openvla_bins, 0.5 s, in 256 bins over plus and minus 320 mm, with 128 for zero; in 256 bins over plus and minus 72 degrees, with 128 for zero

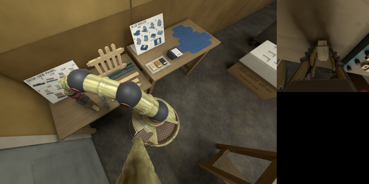R -448 152 940, 33 57 75, 55 -76 34, 33. Base. Camera 954, 1 -39 -92

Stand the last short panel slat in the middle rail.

133 106 105 133 119 134 47 128 128 128
